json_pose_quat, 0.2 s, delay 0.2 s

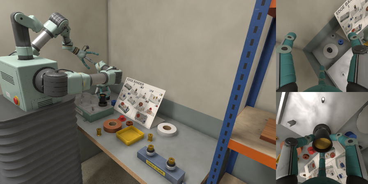R 536 37 950, 0 0 -100, 100 -2 0, 46, tips 0 -30 145, 27 16 146, -27 16 145. L 625 232 1182, 71 -41 -57, -50 -87 0, 142, tips 0 82 147, 71 -41 147, -71 -41 147. Base. Camera -314 -906 1486, 76 54 -36, 59 -81 5
{"right": {"position": [0.536, 0.037, 0.950], "rotation": [0.000, 0.713, 0.701, 0.000], "gripper": 0.046, "thumb": [0.000, -0.030, 0.145], "index": [0.027, 0.016, 0.146], "middle": [-0.027, 0.016, 0.145]}, "left": {"position": [0.625, 0.232, 1.182], "rotation": [0.121, 0.856, -0.226, 0.448], "gripper": 0.142, "thumb": [0.000, 0.082, 0.147], "index": [0.071, -0.041, 0.147], "middle": [-0.071, -0.041, 0.147]}, "base": [0.000, 0.000, 0.000]}

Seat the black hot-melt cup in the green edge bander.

{"right": {"position": [0.535, 0.037, 0.947], "rotation": [0.003, 0.713, 0.701, 0.008], "gripper": 0.031, "thumb": [0.000, 0.006, 0.124], "index": [-0.019, -0.010, 0.109], "middle": [0.018, -0.009, 0.110]}}
